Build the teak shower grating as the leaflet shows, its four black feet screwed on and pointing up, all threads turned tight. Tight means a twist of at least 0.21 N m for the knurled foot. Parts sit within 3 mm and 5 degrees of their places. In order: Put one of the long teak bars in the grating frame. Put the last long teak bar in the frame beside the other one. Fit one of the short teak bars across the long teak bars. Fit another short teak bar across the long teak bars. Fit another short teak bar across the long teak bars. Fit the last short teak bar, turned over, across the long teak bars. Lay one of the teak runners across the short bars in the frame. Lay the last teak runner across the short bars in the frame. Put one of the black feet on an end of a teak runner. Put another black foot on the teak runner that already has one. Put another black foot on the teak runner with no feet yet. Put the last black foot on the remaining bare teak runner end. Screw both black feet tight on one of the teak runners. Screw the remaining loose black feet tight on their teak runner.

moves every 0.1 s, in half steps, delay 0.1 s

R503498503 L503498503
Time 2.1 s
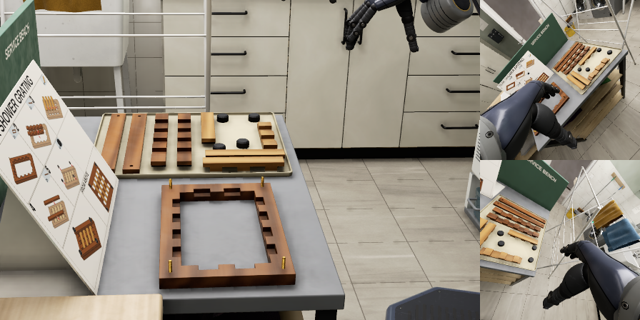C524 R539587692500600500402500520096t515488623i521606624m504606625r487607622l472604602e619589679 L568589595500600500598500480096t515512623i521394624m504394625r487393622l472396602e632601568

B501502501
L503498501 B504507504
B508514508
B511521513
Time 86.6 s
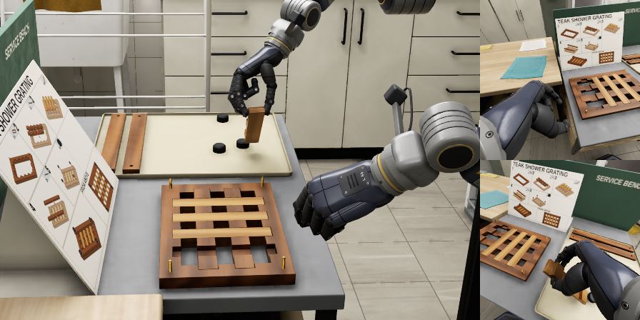C524 R508629609511584446401503485028t515526624i524568625m506568625r490542556l478542551e572551694 L533625487486581557597500524023t515480624i516427625m506457573r490460565l479461559e626631484

R475466420455496491500 L506492526541500511500
R477466421455496491500 L507492527541500511500
R477466421454498493500 L505492526541500511500
R475468420456498493500 L505494526543500510500
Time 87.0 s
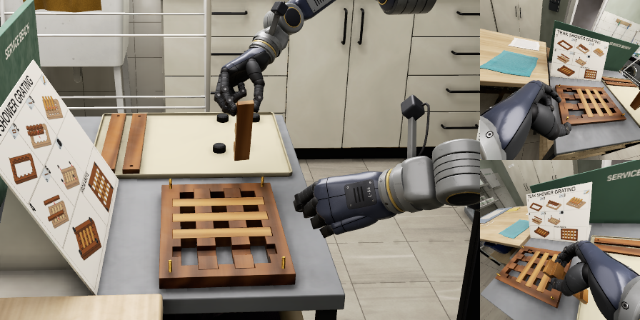C524 R502620590517559421402504482028t515525624i523568625m506568625r490543556l478542551e567577694 L534623494480558579597500524031t515485624i515421625m506456574r490460566l479461560e625637496

R474468418456496493500e461610464 L505494526543500510500e475524569
R475468415456496493500e462610451 L505494526541500511500
R476468417456498493500 L505494526541500511500
R477468421457498492500 L505494528540502511500
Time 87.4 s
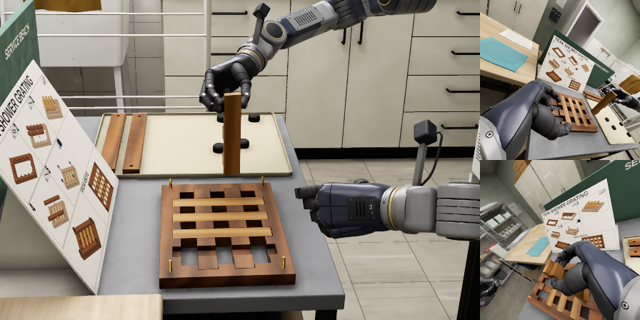C524 R496612571522529407403502478028t515525624i523568625m506568625r490543556l478542551e559602683 L535620500476527593597500525031t515485624i515421625m506456574r490460566l479461560e618641512

R480472426460498493500 L505496526537502510500
R487478443470500495500 L504496520526500506500
R493486462481500497500 L503496512517500504500
R497492484491500499500 L505498507
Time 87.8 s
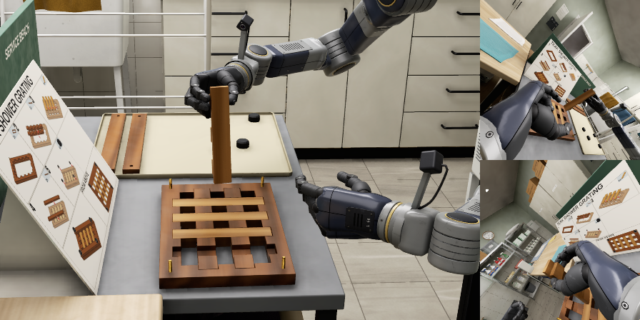C524 R491606557524503403403501476028t515525624i523568625m506568625r490543556l478542551e556618669 L535618505475503597597500525031t515485624i515421625m506456574r490460566l479461560e609642527

hold
R503498501 L504500500500500500500
hold
hold
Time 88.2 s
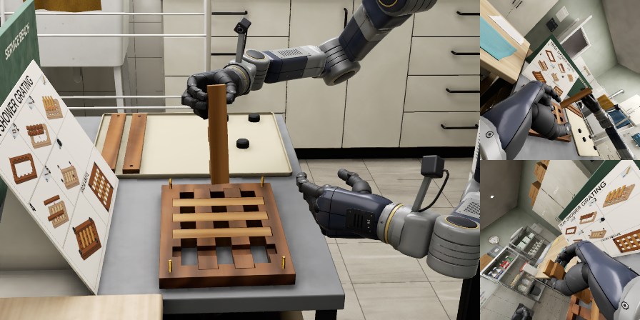C524 R491605556524500403403500476028t515525624i523568625m506568625r490543556l478542551e556619668 L535618506475500597597500525031t515485624i515421625m506456574r490460566l479461560e608642528

hold
L501498502
L501498502
L499498503
L496498502501500502500
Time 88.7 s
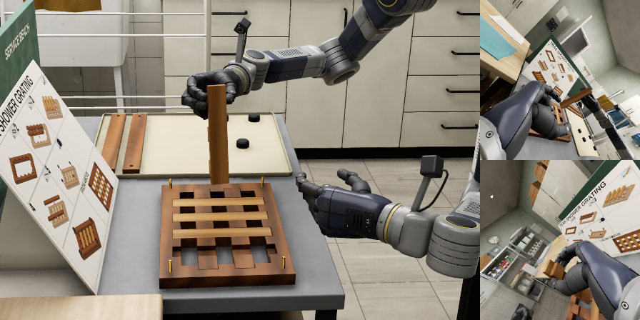C524 R491605556524501403403500476028t515525624i523568625m506568625r490543556l478542551e556619668 L535618506475500597597500525031t515485624i515421625m506456574r490460566l479461560e608642528

L493496503
L492496506503500501500
L492496506503500503500e496500500
L487494505e494500500
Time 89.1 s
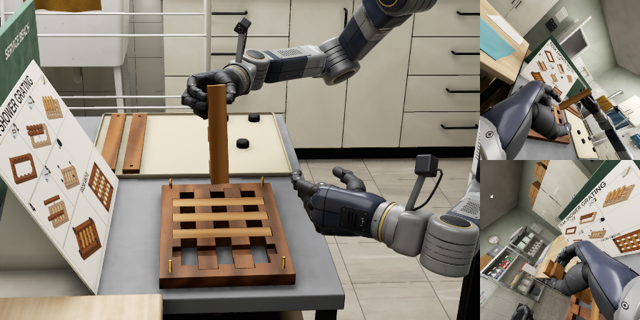C524 R491605556524501403403500476028t515525624i523568625m506568625r490543556l478542551e556619668 L532617507476498597597501524031t515485624i515421625m506456574r490460566l479461560e608642527

L485494506501500502500e495500498
L486494508503500503500e497500497
Rt502511498 L484492509503500503500e496500500
L481490510503500503500
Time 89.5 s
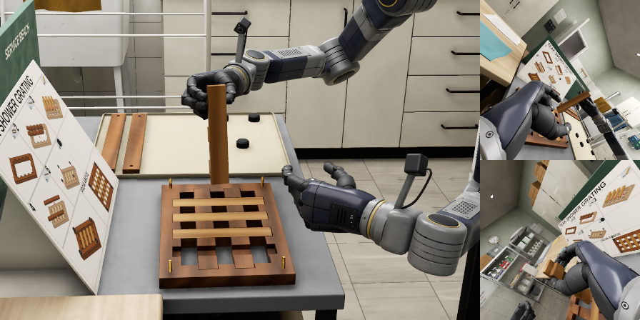C524 R491605556524501403403500476028t515525624i523568625m506568625r490543556l478542551e556619668 L529616509476496597597502524031t515485624i515421625m506456574r490460566l479461560e607642527

L480490509503500503500e494500496
L478490509502500504500e494500496
L478490509502500504500e494500496
L477490512502500504500e494500496
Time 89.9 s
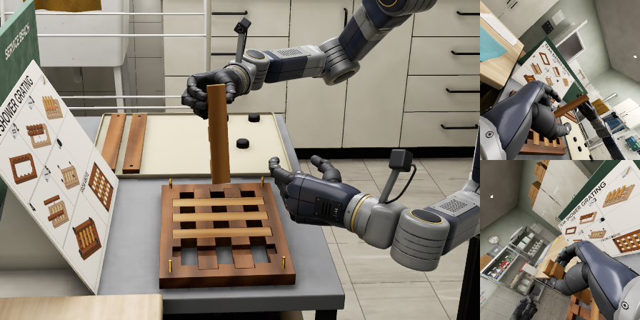C524 R491605556524501403403500476028t515525625i524568625m506568625r490543556l478542551e556619668 L523614511477494597597504524031t515485624i515421625m506456574r490460566l479461560e606642526

L477488512502500504500e493500494
L477488512502500504500e492500492
L476488510e494500492
L475488513501500502500e493500490
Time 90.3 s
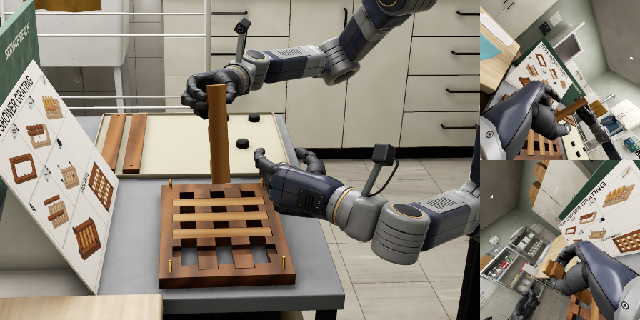C524 R491605556524501403403500476028t515525625i524568625m506568625r490543556l478542551e556619668 L517612513477493597597506524031t515485624i515421625m506456574r490460566l479461560e604642525

L475490513501500502500e493502490
L477490512501500502500e495502489
L477490512501500502500e497500488
Rt500511497m499495499 L478492514e497500488
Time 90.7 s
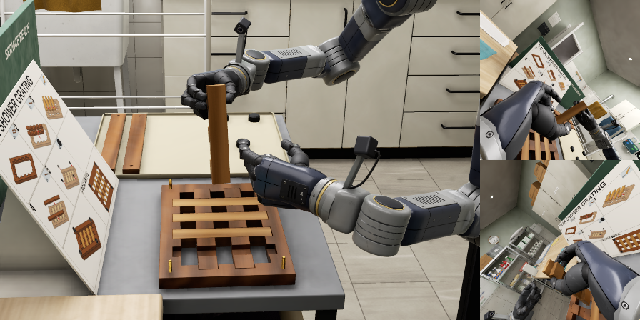C524 R491605556524501403403500476028t515525625i524568625m506568625r490543556l478542551e556619668 L512610516477492597597507523031t515485624i515421625m506456574r490460566l479461560e603642522

L480496515e498500486
L480496515498500501500e498500486
L481498512e498500486
L483500511497500499500e500500485
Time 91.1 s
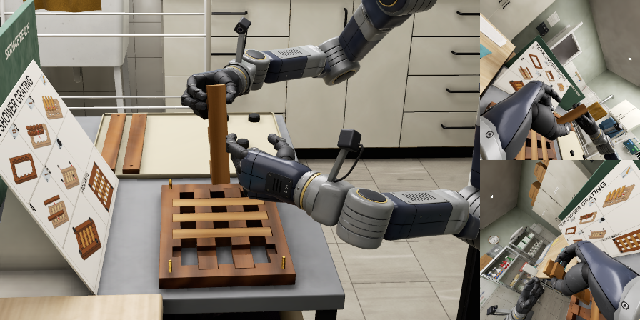C524 R491605556524501403403500476028t515526624i523568625m506568625r490543556l478542551e556619668 L507609519478492597597508523031t515485624i515421625m506456574r490460566l479461560e603642519

L484502513e502500484
L486504513497500499500e504500483
L488508512497498497500e504500483
L489508511498498496500e505500485
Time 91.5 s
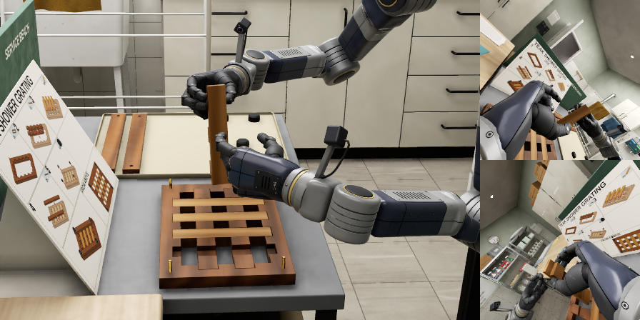C524 R491605556524501403403500476028t515526624i523568625m506568625r490543556l478542551e556619668 L503610522477495597597507523031t515485624i515421625m506456574r490460566l479461560e604642515

L490510513498500496500e503500486
L492512512498500496500e503498486
L493512509498500496500e505498485
L495512509498500496500e505498487
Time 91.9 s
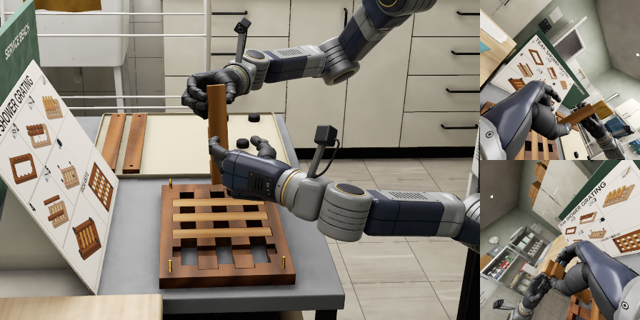C524 R491605556524501403403500476028t515526624i523568625m506568625r490543556l478542551e556619668 L500613524477496597597505523031t515485624i515421625m506456574r490460566l479461560e605642512

L495514509497500497500e505500487
L497514508497498497500e506500489
L499512507498498496500e507500491
L499510507498500496500e505498491
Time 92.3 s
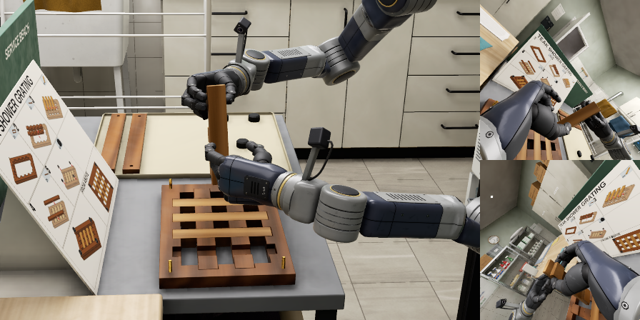C524 R491605556524501403403500476028t515526624i523568625m506568625r490543556l478542551e556619668 L499616526476498597597502524031t515485624i515421625m506456574r490460566l479461560e606642510

L500510506e503498492
L500510504499500498500e503498492
L502508504e504500494
L501504502499500498500
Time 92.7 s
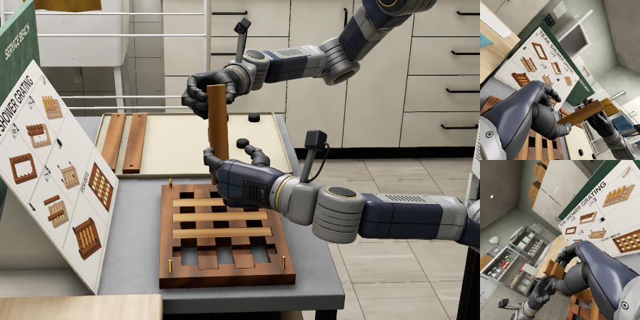C524 R491605556524501403403500476028t515526624i523568625m506568625r490543556l478542551e556619668 L499618527476499597597501524031t515485624i515421625m506456574r490460566l479461560e607642509

L501504502499500498500
hold
hold
hold
L501498508497500499500t500498500i500501500
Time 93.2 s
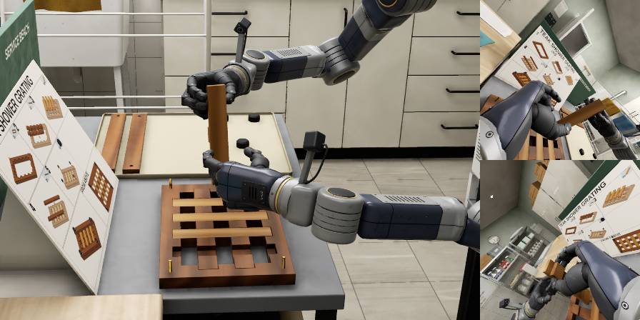C524 R491605556524501403403500476028t515526624i523568625m506568625r490543556l478542551e556619668 L498619527476500597597500524031t515485624i515421625m506456574r490460566l479461560e607642509

L499498518495498498500t500493500i500505500m500500498r500500499l500500499
L494496533490498496500t500497500i500503500m500501500r500499500l501500500
L490496543487498495500t500497500i500502500m500501500
L489496550484496494500t500494499i500506499m500500498r500500498l500500499
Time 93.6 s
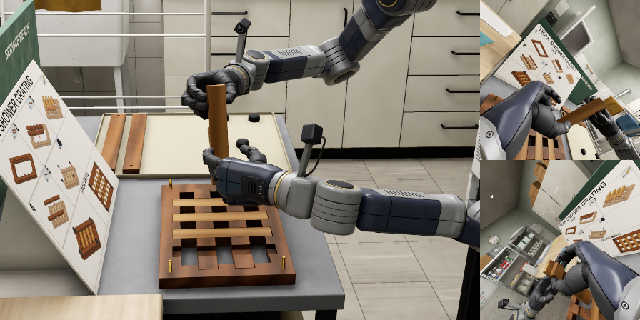C524 R491605556524501403403500476028t515526624i523568625m506568625r490543556l478542551e556619668 L497619532475506597597499525025t515481624i515424625m506457574r490460566l479461559e607642509

L490496552482496494500t500499500i500502500m500499500r500501500l499500500
L492496547485498495500t500503501i500499501r500500501l500500501
L491498541490498498500t500504501
L494500531m500500501l501500500
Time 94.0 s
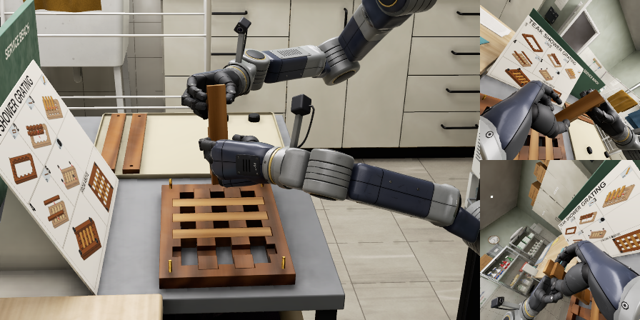C524 R491605556524501403403500476028t515526624i523568625m506568625r490543556l478542551e556619668 L494619543474518595596498527025t515480624i515425625m506456574r490460566l478461560e605641507

L497502523
L498502516
L500502511499500498500
hold
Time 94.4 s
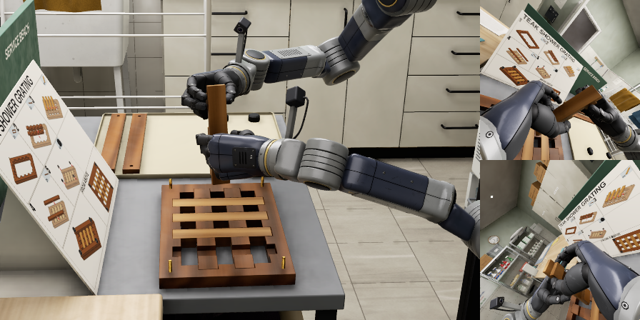C524 R491605556524501403403500476028t515526624i523568625m506568625r490543556l478542551e556619668 L493620548473519595596498527026t515481625i515425626m506456574r490460566l479461560e604641507

hold
L502498499
Lt500494500i500506500
hold
Lt500494500i500506500
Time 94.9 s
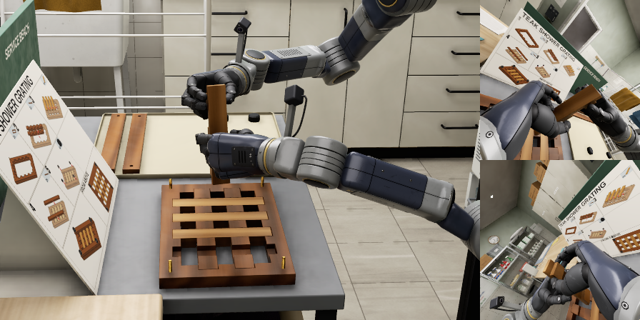C524 R491605556524501403403500476028t515526624i523568625m506568625r490543556l478542551e556619668 L493620548474520594596498527021t515478625i516428626m506456574r490460566l479461560e604641507

Lt500495500i500506500
Lt500499500i500506500
Lt500496499i500505499r500500499
Lt501491498i501508498m500500497r500500497l500500498
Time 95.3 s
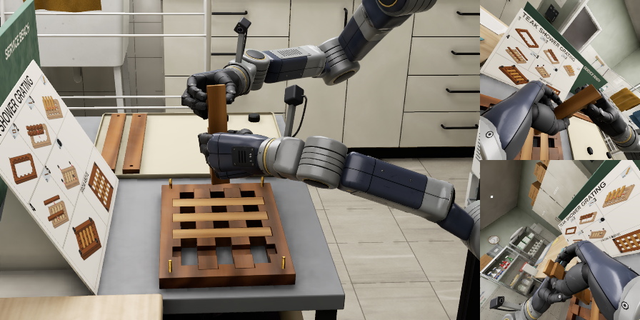C524 R491605556524501403403500476028t515526624i523568625m506568625r490543556l478542551e556619668 L493620548474520594596498527017t515476625i515432626m506456574r490460566l479461560e604641507

Lt501489497i501508497
Lt501488497i501510497m500500497r500500497l501500497
Lm500500497r500500497
Lt500490498m500500497r500500497l501499497
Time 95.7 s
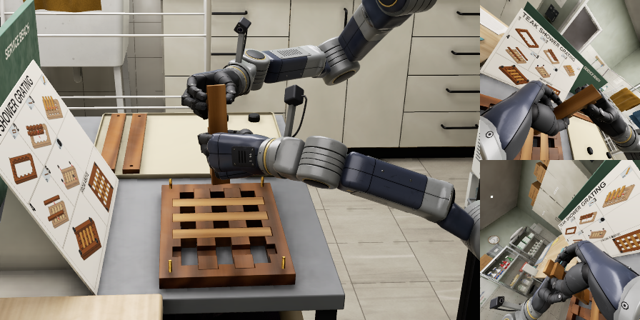C524 R491605556524501403403500476028t515526624i523568625m506568625r490543556l478542551e556619668 L493620548474520594596498527015t515474624i515432625m506456571r490460563l479461557e604641507

Lm500500497r500500497
hold
Rt500505499i500497499m500497499 Lm500500497r500499497l500500498
Rt501500500i500500501m500499500
Rt500499500i500502500m500502500 Lm500500497l500500498
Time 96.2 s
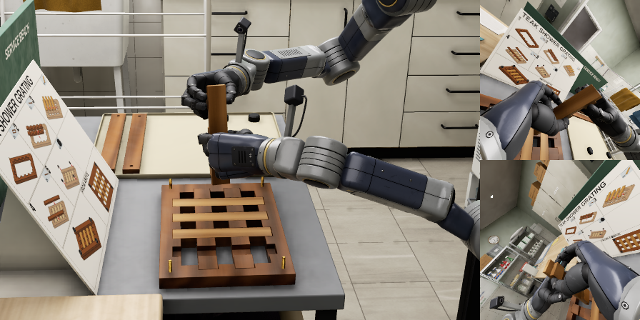C524 R491605556524501403403500476029t514525624i524569626m506568625r490543556l478542551e556619668 L493620548474520594596498527015t515475624i515432625m507456566r491459558l479460553e604641507

Rt500498500i500503500m500503500 Lt501490498m500500497r499499498l500499498
Rt500497500i500504500m500504500
Rt500494500i500506500m500506500r500499502l500499501
Rr500500504l500500503 Lm500499499r500498499l500499500
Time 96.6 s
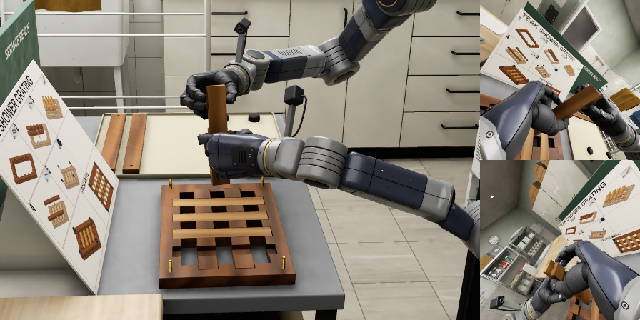C524 R491605556524501403403500476037t514521624i524574626m506573626r490543557l478542551e556619668 L493620548474520594596498527015t515475624i515432625m507456563r490458556l479459551e604641507

Rr500499503l500499503
Rt501498500r500497504l501498506
Rr500498504
R500498506r500499504l500500503
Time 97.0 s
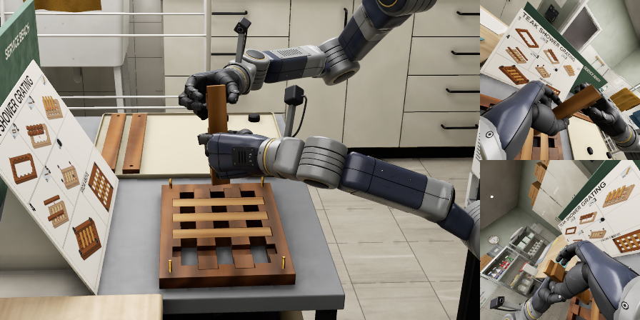C524 R491605556524501403403500476044t515517624i524576626m506576626r490540562l478539557e556619668 L493620548474520594596498527016t515475624i515432625m507455562r490457556l478458551e604641507

R498498520m501500500l500500502
R493498540r500500502e521504509
R487498562r500500502e529502512
R489498557l501500501e525502509
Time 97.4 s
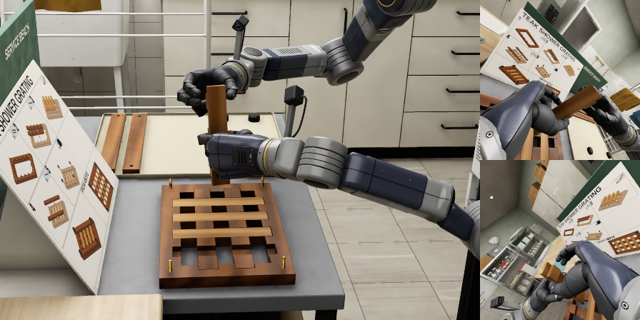C524 R489605564524501403403500476044t515517624i524576626m507576626r490540565l478539559e560620670 L493620548474520594596498527016t515475624i515432625m507455562r490457556l478458551e604641507

R495500528e512502502
hold
hold
hold
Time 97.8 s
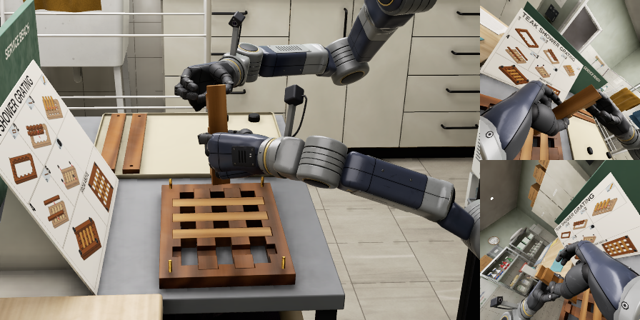C524 R488605568524501403403500476044t515517624i524576626m507576626r490540566l479539560e562620670 L493620548474520594596498527016t515475624i515432625m507455562r490457556l478458551e604641507

R504498498
hold
R504496498
hold
R504498498
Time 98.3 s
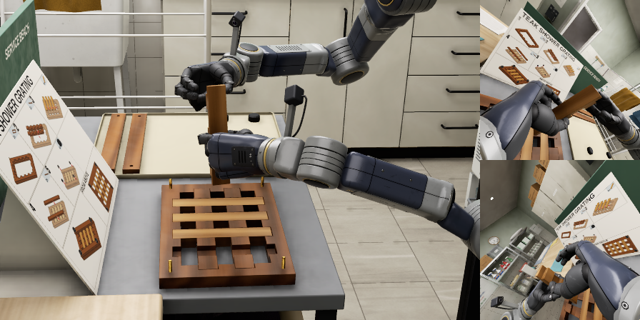C524 R488605568524501403403500476044t515517624i524576626m507576626r490540566l479539560e562620671 L493620548474520594596498527016t515475624i515432625m507455562r490457556l478458551e604641507

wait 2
R502502504503500501500 L503500497497502503500e496498486
R500504511510500502500 L502504495493508505500e491496480
R498508520519500505500 L501508491488514507500
R496512528529500507500e480440545 L502510488481520512500
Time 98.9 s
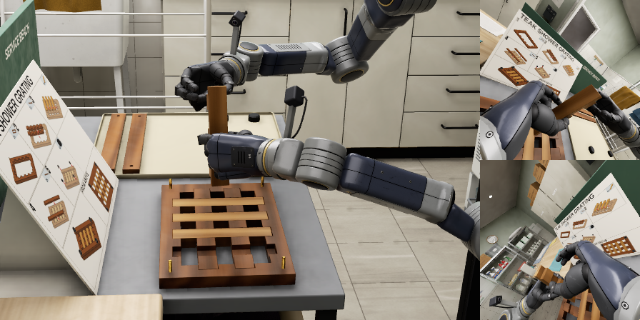C524 R488606569524506403403500476044t515517624i524576626m507576626r490540566l479539560e561616674 L493621548477522595597501524016t515475624i515432625m507455562r490457556l478458551e602640504

R494518537539500510500e475418554 L502514484475528517500
R491522545547500513500e475402554 L502518480472534521500
R490522548551500513500 L501518478470536521500
R492524547554500514500 L501518478466538523500
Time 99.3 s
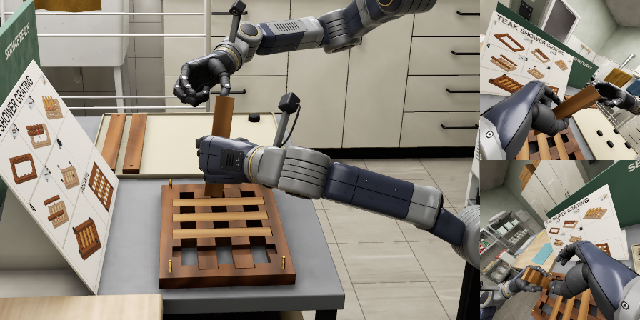C524 R486612578522537410403500476044t515517624i524576626m507576626r490540566l479539560e556595686 L493625544493538592599516500016t515475624i515432625m507455562r490457556l478458551e595636493

R491526545554500514500 L502520480466538523500
R491526545554500514500e471378512 L503520481466538523500
R493526544553500512500e470374502 L503520481466538523500
R493526544553500512500e468380485 L505520481466538523500
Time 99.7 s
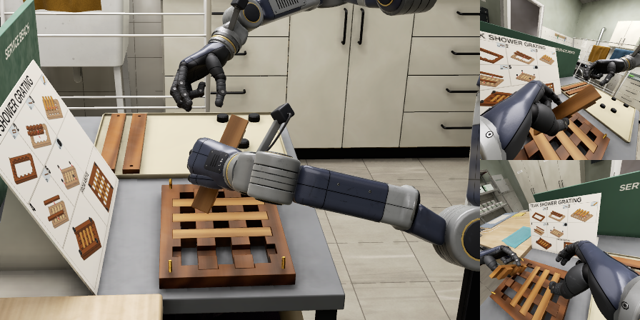C524 R483619590517572432403500476044t515517624i524576626m507576626r490540566l479539560e550569689 L494630539510561579590529466016t515475624i515432625m507455562r490457556l478458551e584629484

R493528544554500514500e471388478 L506520482466538523500
R493528544554498514500 L506520482466538523500
R494528542551498513500e471458473 L506520482466538523500
R494528542549500512500e474488480 L506522482466538523500
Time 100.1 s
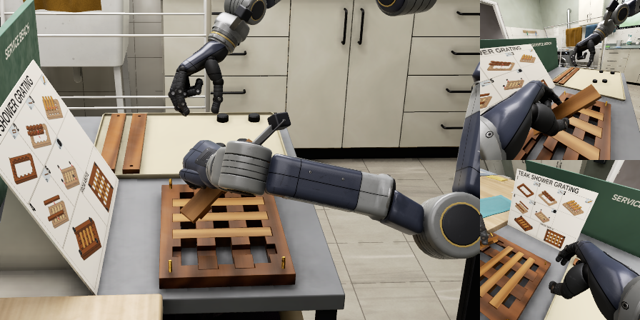C524 R480627601509594466403500476044t515517624i524576626m507576626r490540566l479539560e545551684 L495636534517581556570530435016t515475624i515432625m507455562r490457556l478458551e576621479

R493524535542500513500e477506486 L505522485466538523500
R495520528534500509500e478518490 L506522484468536522500
R497512519525500507500e484516494 L508522483468538522500
R498506512515500505500 L508522483466538523500
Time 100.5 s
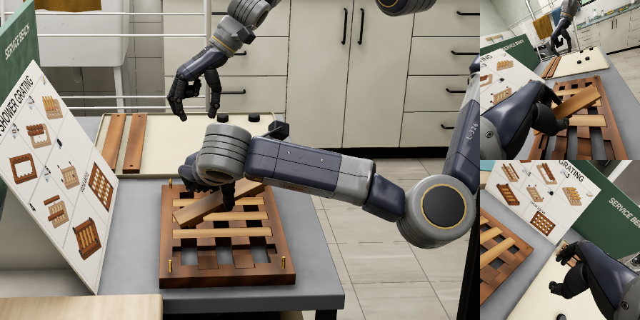C524 R478632609502600495403500476044t515517624i524576626m507576626r490540566l479539560e541553682 L496642530515594529543521412016t515475624i515432625m507455562r490457556l478458551e570615476

R502502506507500501500 L508524483470534521500
R503500501503500501500 L508526483474530520500
L506530484478524516500
L506532484485518511500e500494496
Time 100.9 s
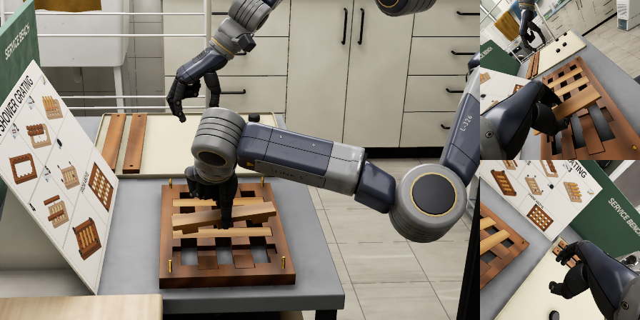C524 R478633610500600500403500476044t515517624i524576626m507576626r490540566l479539560e540553682 L496648525504600506517505402016t515475624i515432625m507455562r490457556l478458551e568613476

L505530487492510506500
L504526490
L506518493
L504510494500500500500
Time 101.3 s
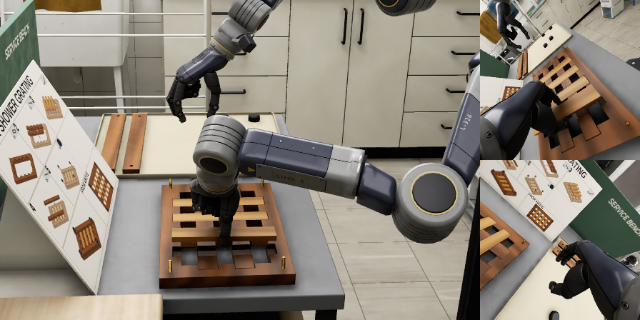C524 R478633610500600500403500476044t515517624i524576626m507576626r490540566l479539560e540553682 L497655522500600500511500401016t515475624i515432625m507455562r490457556l478458551e569613475

L503504497
hold
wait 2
L502500499
L502504499500498500500
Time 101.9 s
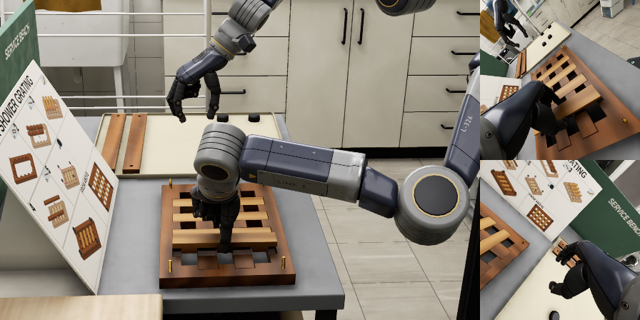C524 R478633610500600500403500476044t515517624i524576626m507576626r490540566l479539560e540553682 L497656522500600500511500401016t515475624i515432625m507455562r490457556l478458551e569614475

L502510499
L504512498
L502510499
L502508499
